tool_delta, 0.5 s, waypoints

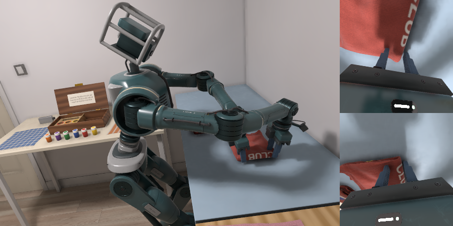R 350 581 819, -18 98 13, 5 14 -99, 38. L 220 582 816, 13 98 14, 5 13 -99, 39. Base. Camera 1408, -6 39 92, 99 15 0

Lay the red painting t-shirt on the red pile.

R503502511500500500500 L499501511500500500500 B500500500
